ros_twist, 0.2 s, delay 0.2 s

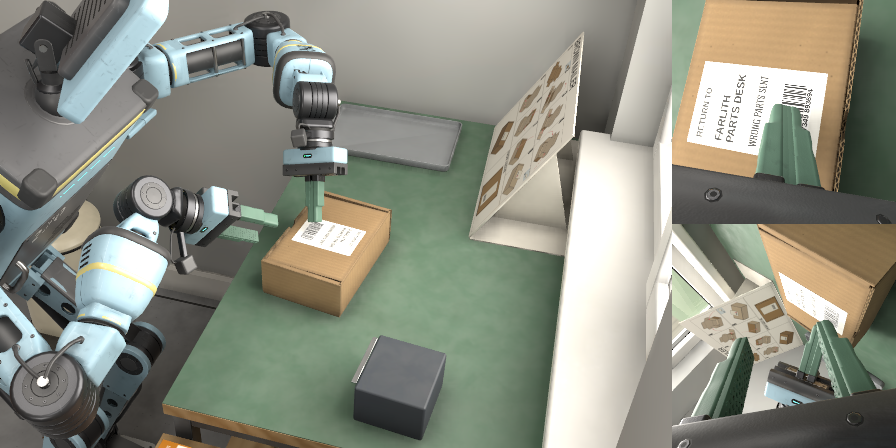R 486 25 169, 63 60 -49, -63 4 -77, 50. L 523 172 100, 24 -59 -78, -94 7 -34, 0. Base. Camera 980 -960 1046, -27 74 -62, 93 36 2

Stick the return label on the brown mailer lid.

right_twist: {linear: {x: 0.000, y: 0.000, z: 0.000}, angular: {x: 0.00, y: 0.00, z: 0.00}}
right_gripper: {position: 0.050}
left_twist: {linear: {x: -0.004, y: 0.003, z: -0.025}, angular: {x: 0.00, y: 0.00, z: 0.00}}
left_gripper: {position: 0.000}
cmd_vel: {linear: {x: 0.000, y: 0.000}, angular: {z: 0.00}}
